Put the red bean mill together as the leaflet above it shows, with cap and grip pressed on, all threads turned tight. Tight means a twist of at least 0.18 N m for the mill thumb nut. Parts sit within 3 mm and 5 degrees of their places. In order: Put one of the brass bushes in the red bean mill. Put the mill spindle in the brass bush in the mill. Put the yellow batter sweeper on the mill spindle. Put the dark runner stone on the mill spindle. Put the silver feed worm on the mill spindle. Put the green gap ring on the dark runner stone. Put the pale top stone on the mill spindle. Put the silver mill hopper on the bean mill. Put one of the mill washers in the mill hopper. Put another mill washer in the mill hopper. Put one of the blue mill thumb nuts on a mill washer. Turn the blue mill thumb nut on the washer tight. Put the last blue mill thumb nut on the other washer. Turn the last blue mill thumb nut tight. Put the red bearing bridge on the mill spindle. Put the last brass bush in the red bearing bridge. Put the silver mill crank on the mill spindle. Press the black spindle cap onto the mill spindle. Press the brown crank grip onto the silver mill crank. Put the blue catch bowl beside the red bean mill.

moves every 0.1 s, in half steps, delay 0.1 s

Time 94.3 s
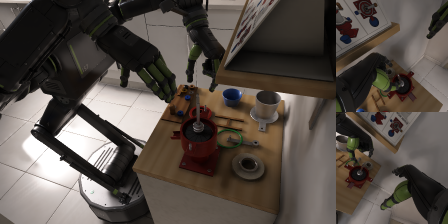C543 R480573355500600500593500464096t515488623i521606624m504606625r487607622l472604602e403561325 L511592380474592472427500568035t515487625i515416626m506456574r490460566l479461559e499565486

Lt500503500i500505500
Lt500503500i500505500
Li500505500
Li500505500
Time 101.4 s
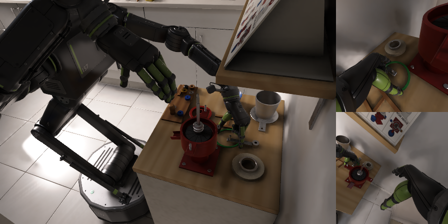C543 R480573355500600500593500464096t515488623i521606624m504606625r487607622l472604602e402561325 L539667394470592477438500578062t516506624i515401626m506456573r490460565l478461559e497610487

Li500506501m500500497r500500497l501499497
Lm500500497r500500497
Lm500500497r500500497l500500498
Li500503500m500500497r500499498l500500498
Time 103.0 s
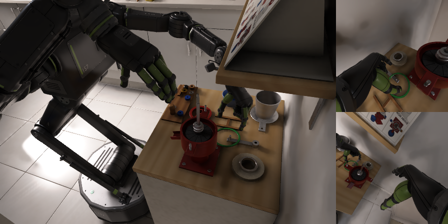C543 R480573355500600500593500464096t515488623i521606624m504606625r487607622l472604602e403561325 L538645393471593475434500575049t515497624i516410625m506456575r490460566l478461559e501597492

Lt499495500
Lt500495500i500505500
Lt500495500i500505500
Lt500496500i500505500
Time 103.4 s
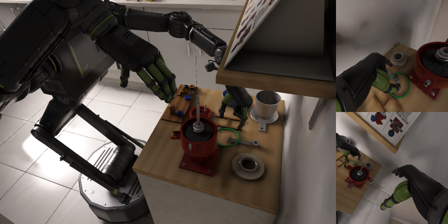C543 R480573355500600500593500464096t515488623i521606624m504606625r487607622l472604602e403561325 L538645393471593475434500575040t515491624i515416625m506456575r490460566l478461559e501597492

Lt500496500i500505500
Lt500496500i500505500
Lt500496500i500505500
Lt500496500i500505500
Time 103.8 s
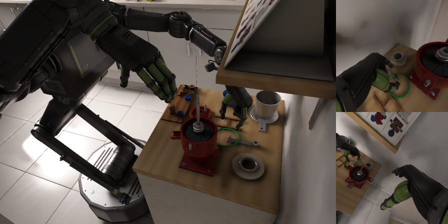C543 R480573355500600500593500464096t515488623i521606624m504606625r487607622l472604602e403561325 L538645393471593475434500575032t515486624i515422625m506456575r490460566l478461559e501597492

Lt500496500i500505500
Lt500496500i500505500
Lt500496500i500505500
Lt500496500i500505500
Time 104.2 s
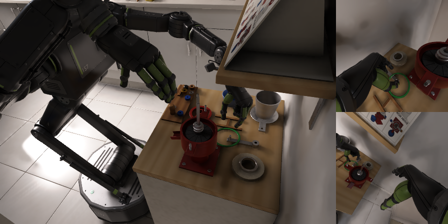C543 R480573355500600500593500464096t515488623i521606624m504606625r487607622l472604602e403561325 L538645393471593475434500575024t515481624i515428625m506456575r490460566l478461559e501597492

Lt500496500i500505500
Lt500496500i500505500
Lt500496500i500505500
Lt500496500i500506500
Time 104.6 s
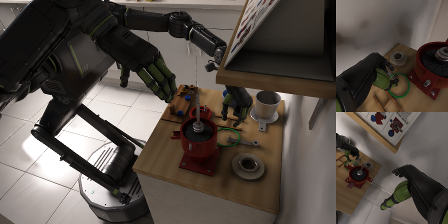C543 R480573355500600500593500464096t515488623i521606624m504606625r487607622l472604602e403561325 L538645393471593475434500575017t515477624i515434626m506456575r490460566l478461559e501597492

Lt500496500i500506500
Lt500496500i500506500
Lt500495500i501506500
Lt500495500i501506500
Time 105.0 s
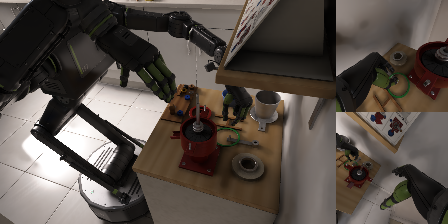C543 R480573355500600500593500464096t515488623i521606624m504606625r487607622l472604602e403561325 L538645393471593475434500575008t515472624i516441626m506456575r490460566l478461559e501597492

Lt500495500i501506500
Lt500495500i501506499
Lt500495500
Lt500498500i500499500
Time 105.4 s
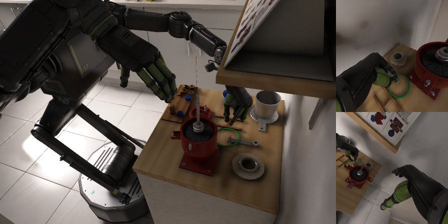C543 R480573355500600500593500464096t515488623i521606624m504606625r487607622l472604602e403561325 L538645393471593475434500575000t515466624i517449625m506456575r490460566l478461559e501597492

Lt500511500i498480501
Lt500519501i498473501
Lt500531500i499468500
Lt500538498i499466499
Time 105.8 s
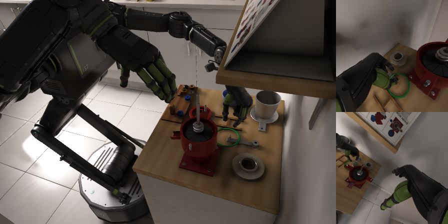C543 R480573355500600500593500464096t515488623i521606624m504606625r487607622l472604602e403561325 L538645393471593475434500575021t515478625i515428626m506456575r490460566l478461559e501597492

Li500474498
hold
Li501493498
hold
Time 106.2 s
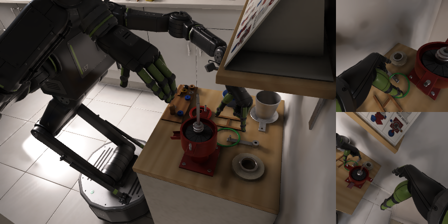C543 R480573355500600500593500464096t515488623i521606624m504606625r487607622l472604602e403561325 L538645393471593475434500575068t515511623i515400625m506456575r490460566l478461559e501597492

hold
hold
hold
L498516506
L496534509500502500500
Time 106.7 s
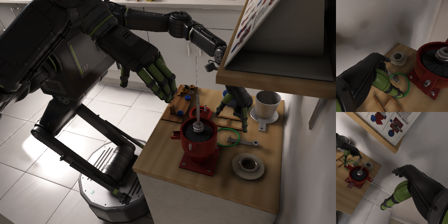C543 R480573355500600500593500464096t515488623i521606624m504606625r487607622l472604602e403561325 L538645393471593475434500575072t515512623i516394624m506456575r490460566l478461559e501597492

L493554512500504500500
L495558511500506500500
L495550511
L495532506498504499500
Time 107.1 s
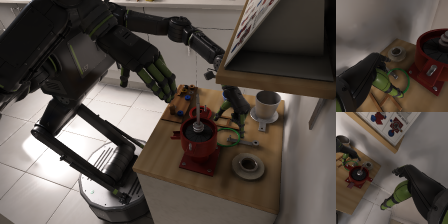C543 R480573355500600500593500464096t515488623i521606624m504606625r487607622l472604602e403561325 L537655395470593476436499577072t515512623i516394624m506456575r490460566l478461559e500603492

L498518506
hold
hold
hold
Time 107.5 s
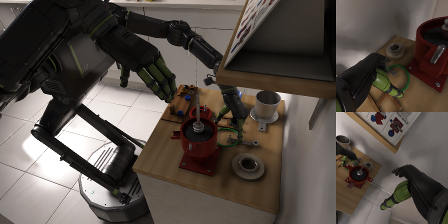C543 R480573355500600500593500464096t515488623i521606624m504606625r487607622l472604602e403561325 L537660396470593476438500578072t515512623i516394624m506456575r490460566l478461559e499606492

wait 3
L498514503
L499530502
L499534502502500501500
L499526502
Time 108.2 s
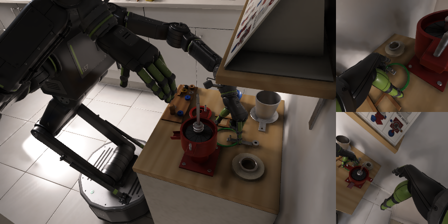C543 R480573355500600500593500464096t515488623i521606624m504606625r487607622l472604602e403561325 L537664396470593476438500578072t515512623i516394624m506456575r490460566l478461559e498608492

L498516503
hold
hold
Lt500490502i499505502
hold
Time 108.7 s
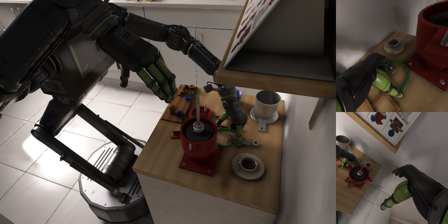C543 R480573355500600500593500464096t515488623i521606624m504606625r487607622l472604602e403561325 L537668396470593477438499578072t515512623i516394624m506456575r490460566l478461559e497610490

Lt500491501
Li500504501m500500499
Lt499491501i500507502m500500497r500500497l501499498
hold
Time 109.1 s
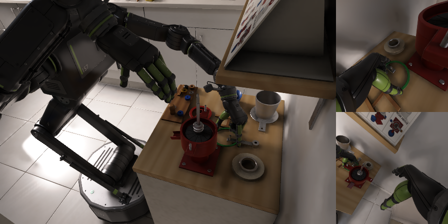C543 R480573355500600500593500464096t515488623i521606624m504606625r487607622l472604602e403561325 L537667396470593477438499578063t516505624i515397624m506456574r490460566l478461559e498610490

Lt499491501i500508502m500500497r500500497l501500497
Lm500500497r500500497l500500498
hold
L498496503m500500497r500499497l500499498
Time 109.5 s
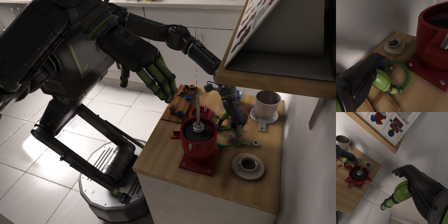C543 R480573355500600500593500464096t515488623i521606624m504606625r487607622l472604602e403561325 L537667396470593477438499578059t516502624i515399625m506456570r491460562l479461556e498610490

L499472502498498499500e507480508
L499442502
L499412502498496499500t500494500i500505501m500500498r499499499l500500499
L497398500500494500500
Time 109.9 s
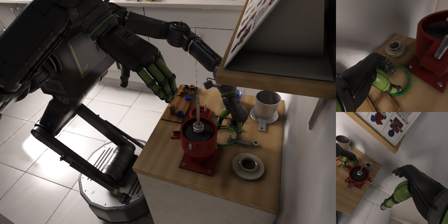C543 R480573355500600500593500464096t515488623i521606624m504606625r487607622l472604602e403561325 L537661395471593476437500578051t515496625i515405626m506456568r491459560l479460554e499606492

L495392496500494500500i500500499m500500507r500501507l500501505
L495430496t500497500
L497474500t500497500i500499499
Lt500497500i500502500
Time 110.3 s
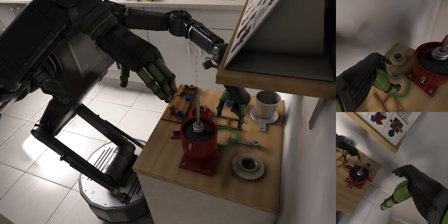C543 R480573355500600500593500464096t515488623i521606624m504606625r487607622l472604602e402561325 L537642395472593475434500575047t515493625i515406626m506457572r490460565l479461558e501597495

Lt500497500i500503500l500500501
Lt500497500i500503500
Lt500497500i500502500
Lt500497500i500503500
hold
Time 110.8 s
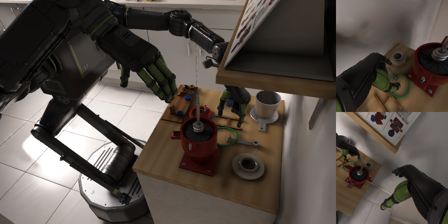C543 R480573355500600500593500464096t515488623i521606624m504606625r487607622l472604602e402561325 L537642395472593475434500575040t515488625i515410626m506456574r490460566l478461560e501597495

Lt500498500i500503500
Lt500498500i500503500
Lt500498500
Lt500503500i500503500
hold
Li500503500
Li500503500
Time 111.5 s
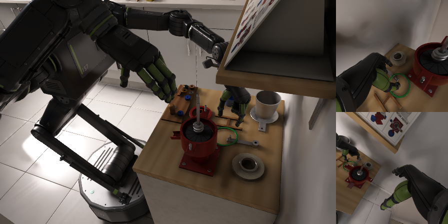C543 R480573355500600500593500464096t515488623i521606624m504606625r487607622l472604602e402561325 L537642395471593475434500575037t515489625i515417626m506456574r490460566l478461560e501597495

Li500503500
Li500504500
Li500504500
Li500505500
Li500505500
Li500506500
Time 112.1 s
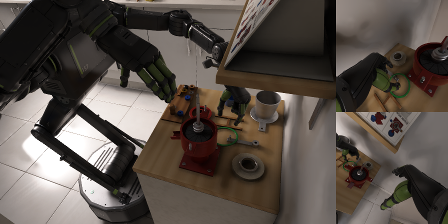C543 R480573355500600500593500464096t515488623i521606624m504606625r487607622l472604602e402561325 L537642395471593475434500575035t515489625i515422626m506456574r490460566l478461560e501597495

Li500507500
Li500507500
Li500507500
Li500507500
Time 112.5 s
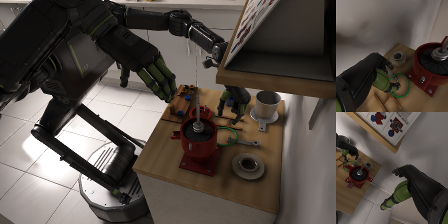C543 R480573355500600500593500464096t515488623i521606624m504606625r487607622l472604602e402561325 L537642395471593475434500575031t515489625i515430626m506456574r490460566l478461560e501597495

Li500507500
Li500507500
Li501508500
Li501508500
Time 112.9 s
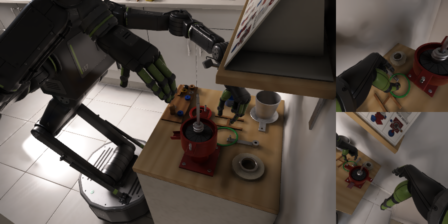C543 R480573355500600500593500464096t515488623i521606624m504606625r487607622l472604602e402561325 L537642395471593475434500575027t515489625i515438626m506456574r490460566l478461560e501597495

Li501508500
Lt500495500i500505499
Lt500489499i501508497m500500498r500500498l501500498
Lt500492500i500501500m500501500r499500500l501500500
